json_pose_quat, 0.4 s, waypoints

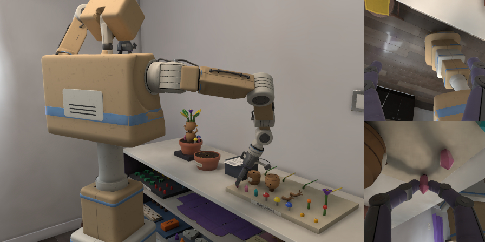R 334 -407 45, -5 41 -91, -99 -12 0, 9, tips 0 -14 145, 0 11 146. L 404 244 505, 0 0 -100, 0 -100 0, 126, tips 0 75 146, 0 -74 147. Base. Camera -841 -809 565, 85 49 -20, 50 -87 -1
{"right": {"position": [0.334, -0.407, 0.045], "rotation": [0.138, -0.733, 0.648, 0.157], "gripper": 0.009, "thumb": [0.000, -0.014, 0.145], "index": [0.000, 0.011, 0.146]}, "left": {"position": [0.404, 0.244, 0.505], "rotation": [0.001, -1.000, 0.000, 0.001], "gripper": 0.126, "thumb": [0.000, 0.075, 0.146], "index": [0.000, -0.074, 0.147]}, "base": [0.000, 0.000, 0.000]}

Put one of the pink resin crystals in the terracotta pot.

{"right": {"position": [0.343, -0.402, 0.095], "rotation": [0.138, -0.731, 0.650, 0.156], "gripper": 0.000, "thumb": [0.000, -0.002, 0.141], "index": [0.000, -0.006, 0.138]}, "left": {"position": [0.404, 0.245, 0.505], "rotation": [0.000, -1.000, 0.000, 0.000]}}
